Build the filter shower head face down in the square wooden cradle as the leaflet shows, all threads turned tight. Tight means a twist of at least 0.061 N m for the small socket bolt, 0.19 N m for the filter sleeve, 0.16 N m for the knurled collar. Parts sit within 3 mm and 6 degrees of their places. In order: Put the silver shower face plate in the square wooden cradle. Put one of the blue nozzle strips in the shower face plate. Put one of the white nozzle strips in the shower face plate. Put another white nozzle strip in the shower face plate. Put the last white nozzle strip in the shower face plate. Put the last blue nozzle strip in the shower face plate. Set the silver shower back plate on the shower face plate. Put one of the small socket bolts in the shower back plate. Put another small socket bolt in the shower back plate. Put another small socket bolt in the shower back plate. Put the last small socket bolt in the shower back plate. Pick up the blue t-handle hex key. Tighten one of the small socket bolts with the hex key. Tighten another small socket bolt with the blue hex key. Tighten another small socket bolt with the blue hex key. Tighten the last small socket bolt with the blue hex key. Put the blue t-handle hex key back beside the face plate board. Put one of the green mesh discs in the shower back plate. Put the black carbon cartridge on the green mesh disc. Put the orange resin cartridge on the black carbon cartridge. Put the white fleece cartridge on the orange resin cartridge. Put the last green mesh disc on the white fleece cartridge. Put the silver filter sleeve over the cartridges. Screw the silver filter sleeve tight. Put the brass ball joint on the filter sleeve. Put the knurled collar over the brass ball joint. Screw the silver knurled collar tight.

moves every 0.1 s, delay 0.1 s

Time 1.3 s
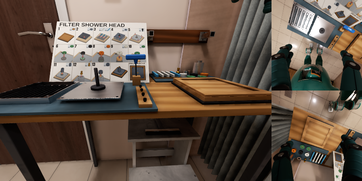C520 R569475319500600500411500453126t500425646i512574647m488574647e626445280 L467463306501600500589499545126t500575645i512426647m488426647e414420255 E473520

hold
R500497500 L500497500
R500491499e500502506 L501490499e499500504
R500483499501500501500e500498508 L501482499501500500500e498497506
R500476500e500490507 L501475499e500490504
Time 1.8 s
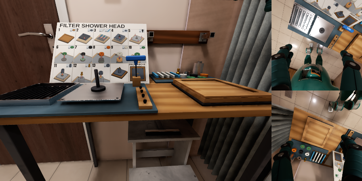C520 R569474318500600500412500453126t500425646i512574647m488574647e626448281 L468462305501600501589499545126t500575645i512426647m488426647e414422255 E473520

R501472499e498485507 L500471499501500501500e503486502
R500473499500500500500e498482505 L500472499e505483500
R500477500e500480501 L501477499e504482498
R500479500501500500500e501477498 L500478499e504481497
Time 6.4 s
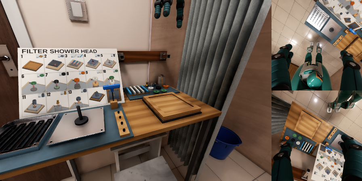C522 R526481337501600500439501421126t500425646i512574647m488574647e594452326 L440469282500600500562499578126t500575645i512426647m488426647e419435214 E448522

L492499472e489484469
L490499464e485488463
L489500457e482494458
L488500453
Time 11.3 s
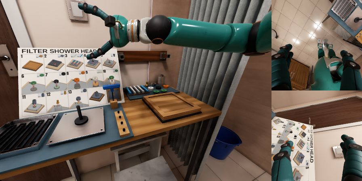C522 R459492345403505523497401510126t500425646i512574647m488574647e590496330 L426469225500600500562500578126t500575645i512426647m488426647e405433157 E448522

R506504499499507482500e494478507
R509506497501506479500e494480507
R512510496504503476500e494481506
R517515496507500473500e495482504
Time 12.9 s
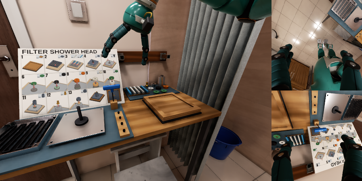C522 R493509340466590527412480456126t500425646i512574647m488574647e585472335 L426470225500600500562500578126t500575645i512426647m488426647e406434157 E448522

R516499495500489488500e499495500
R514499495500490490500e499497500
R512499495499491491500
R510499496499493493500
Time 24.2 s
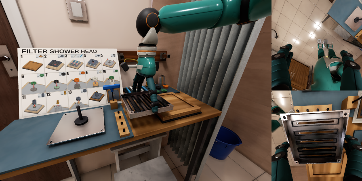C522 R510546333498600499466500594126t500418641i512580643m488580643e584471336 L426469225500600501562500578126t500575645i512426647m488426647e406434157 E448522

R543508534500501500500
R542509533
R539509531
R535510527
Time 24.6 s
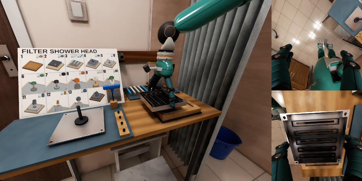C522 R529549347499600499466500594126t500418641i512580643m488580643e591453328 L426469225500600501562500578126t500575645i512426647m488426647e406434157 E448522

R525510519
R515510511
R507509505
R502507502
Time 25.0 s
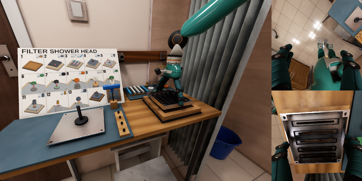C522 R540554355499600499466500594126t500418641i512580643m488580643e591449326 L426469225500600500562500578126t500575645i512426647m488426647e406434157 E448522

R500504500500500501500t500516506i500489504m500489504
hold
hold
hold
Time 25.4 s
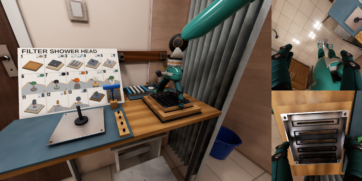C522 R541556356498600499466500594126t500418641i512580643m488580643e591450327 L426469225500600501562500578126t500575645i512426647m488426647e406433157 E448522

R499496494
R498493489
R498492488500500501500
R498494490
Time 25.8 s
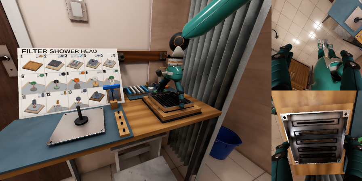C522 R541554354498600499466500594126t500418641i512580643m488580643e591448326 L426469225500600500562500578126t500575645i512426647m488426647e406434157 E448522

R499496494
R500498498
hold
hold
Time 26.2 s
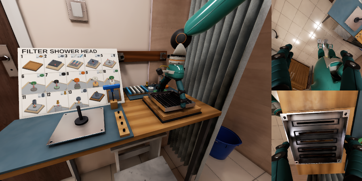C522 R540553351497600499466500594126t500418641i512580643m488580643e591445325 L426469225500600500562500578126t500575645i512426647m488426647e406434157 E448522

R501500501502500499500
R501501502504500498500
R500501502503500498500
R499502500
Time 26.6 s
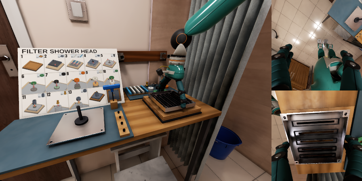C522 R541553352498600502466497594126t500418641i512580643m488580643e591445325 L426469225500600500562500578126t500575645i512426647m488426647e406434157 E448522

R499501499
R499501498
hold
R500501499
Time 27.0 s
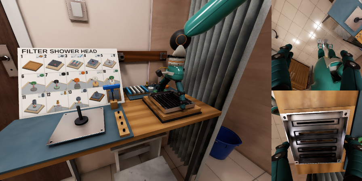C522 R540554351499600503466497594126t500418641i512580643m488580643e591446325 L426469225500600500562500578126t500575645i512426647m488426647e406434157 E448522

R500501500499500501500
R500502500
R500502501498500501500
R500502500
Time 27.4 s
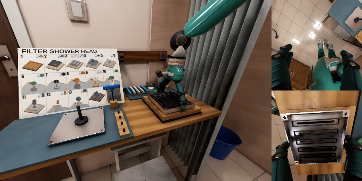C522 R540554351498600502466497594126t500418641i512580643m488580643e591447326 L426469225500600500562500578126t500575645i512426647m488426647e406434157 E448522

R500502501498500501500
hold
hold
R500500500
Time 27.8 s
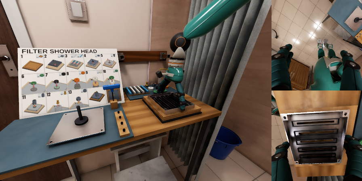C522 R540556351497600499466500594126t500418641i512580643m488580643e591448326 L426469225500600500562500578126t500575645i512426647m488426647e406434157 E448522

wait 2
Rt500512505i500492504m500491504
Rt500504502i500497501m500497501
Rt500499499i500501499m500501499
R500500500t500498498i500502498m500502498
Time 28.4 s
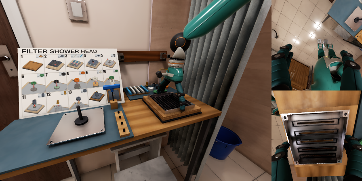C522 R540556351497600499466500594126t500418641i512581643m488581642e591448326 L426469225500600500562500578126t500575645i512426647m488426647e406434157 E448522

Rt500497498i500503498m500503498
Rt500496497i500504497m500504497
Rt500494496i500506496m500506496
hold
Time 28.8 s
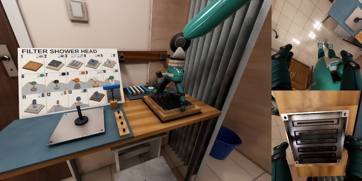C522 R540556352497600499466500594126t500415639i512584640m488584640e591448326 L426469225500600501562500578126t500575645i512426647m488426647e406434157 E448522

Ri500504498
Rm500502499
hold
hold
R500490500
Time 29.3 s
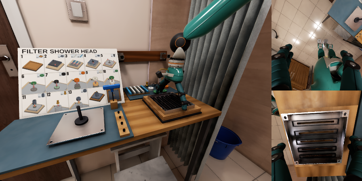C522 R540556352497600499466500594126t500410635i512590637m488589637e591448326 L426469225500600500562500578126t500575645i512426647m488426647e406434157 E448522

R500481500t500503502i500494504m500496503
R499480501500495500500t500510508i500487509m500488508
R498485503500490500500t500510507i500487508
R496491507500485500500t500512507i500486506m500488507
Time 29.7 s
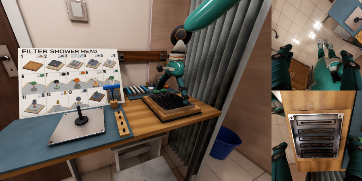C522 R540549352497600499462500592126t500415640i512582642m488583641e591443324 L426469225500600501562500578126t500575645i512426647m488426647e406434157 E448522

R495495509501483500500t500513504i500485503m500488504
R494498511501482500500m500489502
R493499513501481500500i500488500m500489501
R491500515500481500500t500502500i500489500m500488500
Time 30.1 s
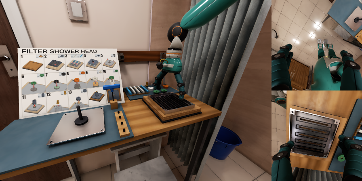C522 R538547356498600499440499580120t500429645i512565647m488568647e591444325 L426469225500600500562500578126t500575645i512426647m488426647e406434157 E448522

R489500518500482500500t500503500i500489500m500488500
R488500520501482500500t500510500i500488500m500489500
R486500522501482500500t500511500i500488500m500488500
R486501523501482500500t500511500i500488500m500488500
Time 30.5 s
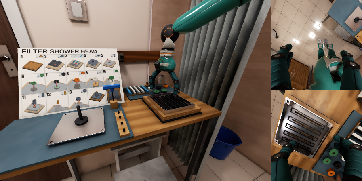C522 R533547364498600499420499560098t500437646i512551647m488554647e591454329 L426469225500600501562500578126t500575645i512426647m488426647e406434157 E448522

R485502524501482500500t500509500i500488500m500488500
R485502524502481500500t500509500i500488500m500488500
R485502524502481500500t500509500i500488500m500488500
R486502523501482500500t500510500i500488500m500488500
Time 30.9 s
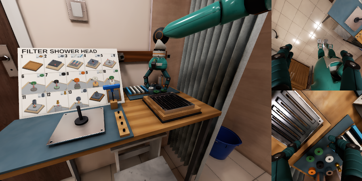C522 R527548374499600499407499536072t500448646i512536647m488539647e587468334 L426469225500600501562500578126t500575645i512426647m488426647e406434157 E448522

R486503522501482499500t500511500i500488500m500488500
R487503521501482499500t500510500i500488500m500488500
R488503519501482500500t500511500i500487500m500488500
R490503517502482500500t500512500i500494500m500488500
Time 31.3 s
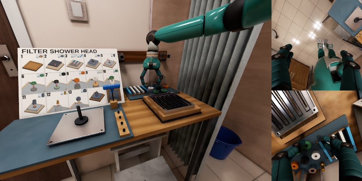C522 R521549383500600499400500510045t500461646i512522647m488525647e579478338 L426469225500600500562500578126t500575645i512426647m488426647e406434157 E448522

R492504514502482500500t500512500i500494500m500494500
R493504512501482500500t500512500m500494500
R494504510501482500500t500513500e489503503
R495505508501483500500t500504499i500498499m500498499
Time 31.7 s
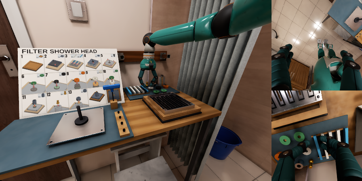C522 R518551389500600499402500483023t500476646i512515647m488516647e573483340 L426469225500600500562500578126t500575645i512426647m488426647e406433157 E448522

R496505505501486500500t500504498i500495498m500495498
R498504503501492500500t500504500i500499500m500499500
Rt500505499i500497499m500498499
Rt500509497i500494498m500494498
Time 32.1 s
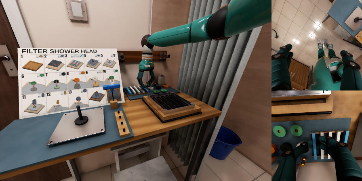C522 R516552391500600500406500466013t500482645i512513646m488513646e570484340 L426469225500600500562500578126t500575645i512426647m488426647e406433157 E448522

Rt500514494i500489496m500489496
Rt500499501i500502501m500502501
Ri500507503m500507503
Rt500493504i500508503m500508503
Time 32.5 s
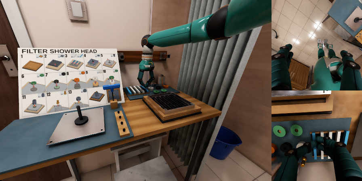C522 R516552391500600500406500467001t500489643i512508645m488508645e570484340 L426469225500600501562500578126t500575645i512426647m488426647e406433157 E448522

hold
hold
Re500504500
Re500512498
R500500500e500519497
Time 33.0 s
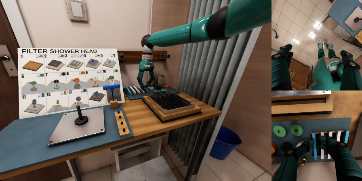C522 R516552391500600501406500467012t500485645i512513647m488514647e570484340 L426469225500600501562500578126t500575645i512426647m488426647e406433157 E448522

Re498521497
Re497523497
R500499501e496522496
Re494523496
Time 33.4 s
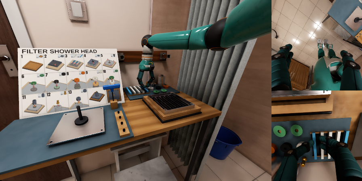C522 R516552391500600500406500467012t500485645i512514647m488514647e569493339 L426469225500600501562500578126t500575645i512426647m488426647e406433157 E448522

Re493522495
R501500500e491523494
Re489522494
Re487521494
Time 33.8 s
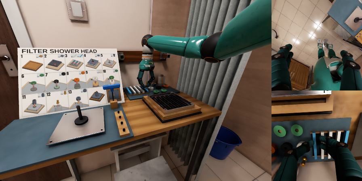C522 R516552391500600500406500467012t500485645i512514647m488514647e566503337 L426469225500600501562500578126t500575645i512426647m488426647e406433157 E448522

R500501501e488518495
Re493510497
hold
hold
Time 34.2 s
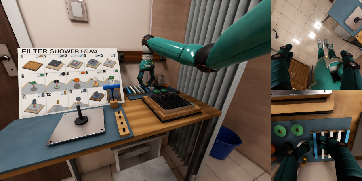C522 R517552391500600500406500467012t500485645i512514647m488514647e562510335 L426469225500600500562500578126t500575645i512426647m488426647e405434157 E448522

hold
hold
R501505501500500501500
R503510503499500503500
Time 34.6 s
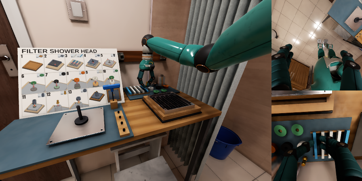C522 R516552391500600500406500467012t500485645i512514647m488514647e562510335 L426469225500600501562500578126t500575645i512426647m488426647e406433157 E448522

R504513504499500504500
R503511504499500503500
R501509503500500502500
R500506502500500501500
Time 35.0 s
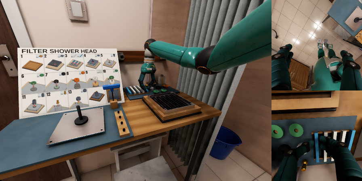C522 R518557393496600498406495467012t500485645i512514647m488514647e563511334 L426469225500600500562500578126t500575645i512426647m488426647e405433157 E448522

R500505500
R500504500
R500503500
hold
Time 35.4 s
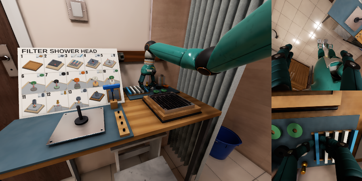C522 R518559393495600498406495467012t500485645i512514647m488514647e563512334 L426469225500600501562500578126t500575645i512426647m488426647e405433157 E448522

hold
Rt500505500i500495500m500495500
hold
Rt500505500i500494500m500495500
Rt500502499i500498499m500498499
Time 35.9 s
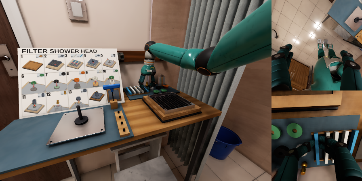C522 R518559393495600498406495467007t500487646i512511647m488512647e563512334 L426469225500600501562500578126t500575645i512426647m488426647e405433157 E448522

Rt500505498i500496498m500496498
Rt500507496i500495497m500495497
Rm500495498
Rt500508497i500494498m500494498
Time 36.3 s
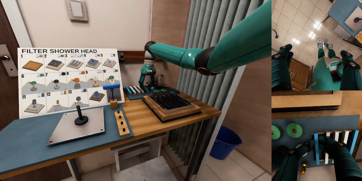C522 R518559393495600498406495467006t500487646i512511647m488511647e563512334 L426469225500600500562500578126t500575645i512426647m488426647e405433157 E448522

hold
hold
R500496500
R500493500
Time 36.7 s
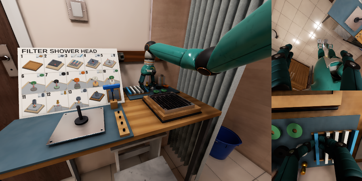C522 R518559393495600498406495467005t500488646i512511647m488511647e563512334 L426469225500600500562500578126t500575645i512426647m488426647e405433157 E448522

R500491500
R501491499
R505489494
R510489487499500499500e517496498
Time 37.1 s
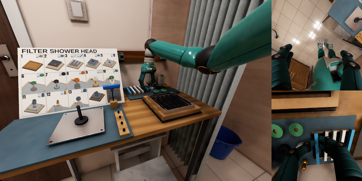C522 R518556393495600499406495466005t500488646i512511647m488511647e563511334 L426469225500600501562500578126t500575645i512426647m488426647e405433157 E448522

R516488477498500499500e533490496
R522488468498500499500e546483494
R526490461498500499500e554476490
R528490458498500499500e552475486
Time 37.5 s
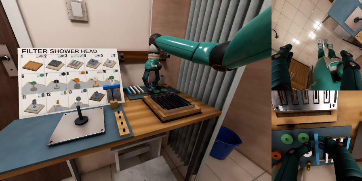C522 R524551384497600497406496467005t500488646i512511647m488511647e576507332 L426469225500600500562500578126t500575645i512426647m488426647e405434157 E448522

R529490456497501499500e549474483
R529491456497501499500e543477481
R529492456497500499500e539486477
R529493457497500499500
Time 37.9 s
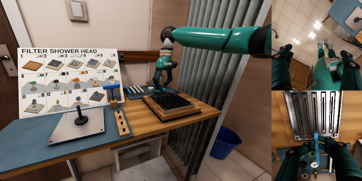C522 R536547365498600495406497467005t500488646i512511647m488511647e597496326 L426469225500600500562500578126t500575645i512426647m488426647e405434157 E448522

R527499462497500499500e530497475
R522503469498500499500e524490480
R513508479498500499500e515493487
R506511489
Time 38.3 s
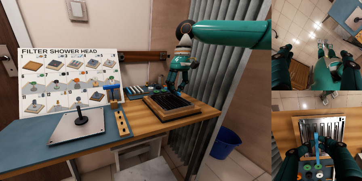C522 R547546349500600493406497467005t500488646i512511647m488511647e611494315 L426469225500600500562500578126t500575645i512426647m488426647e405434157 E448522

R503511497
R501508500
hold
hold
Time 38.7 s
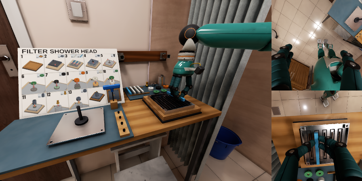C522 R549550346500600491406497467005t500488646i512511647m488511647e613494313 L426469225500600500562500578126t500575645i512426647m488426647e406434157 E448522

R500500500
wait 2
R499502499
R498504498499500500500
R498505499
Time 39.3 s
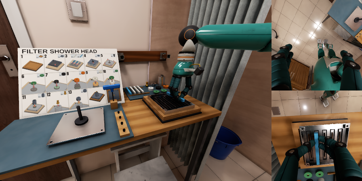C522 R548551346500600491406497467005t500488646i512511647m488511647e613495313 L426469225500600500562500578126t500575645i512426647m488426647e406434157 E448522

R499504500
hold
hold
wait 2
R501501500499501499500
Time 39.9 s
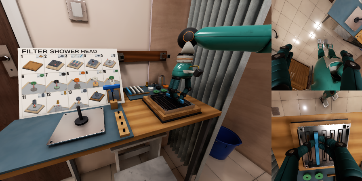C522 R548552346500600491406497467005t500488646i512511647m488511647e612495313 L426469225500600501562500578126t500575645i512426647m488426647e406434157 E448522

R501502500
R500503500
R500503500
R500503501
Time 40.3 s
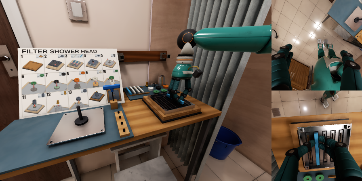C522 R548553346501599490405498468005t500488646i512511647m488511647e612495314 L426469225500600500562500578126t500575645i512426647m488426647e406434157 E448522

hold
R499501502
hold
hold
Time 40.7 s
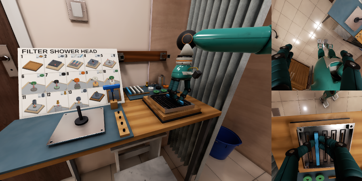C522 R548554346501599490405498468005t500488646i512511647m488511647e612495314 L426469225500600500562500578126t500575645i512426647m488426647e406434157 E448522

hold
R500496499
R500493499
R501492499
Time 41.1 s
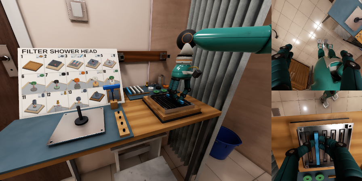C522 R548553346501599490405498468005t500488646i512511647m488511647e612495314 L426469225500600500562500578126t500575645i512426647m488426647e406434157 E448522

R501493499
R500498499
R500502500
hold
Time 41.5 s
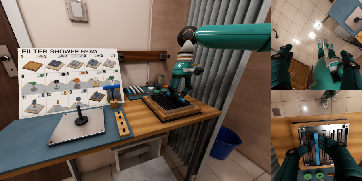C522 R548551346501599490405498468005t500488646i512511647m488511647e612494314 L426469225500600501562500578126t500575645i512426647m488426647e406434157 E448522

R500501500
hold
hold
R500499500499499500500
R499499500497499500500
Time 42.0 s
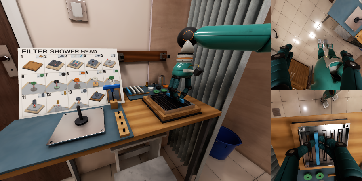C522 R548551346501599490405497468005t500488646i512511647m488511647e612495314 L426469225500600500562500578126t500575645i512426647m488426647e406434157 E448522

R499501501
R500503501
R500504500
R500504499
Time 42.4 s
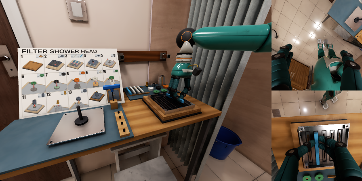C522 R548552346501599487406497467005t500488646i512511647m488511647e611494315 L426469225500600500562500578126t500575645i512426647m488426647e406434157 E448522

R500504500
R500504500
R500502501
R500500502
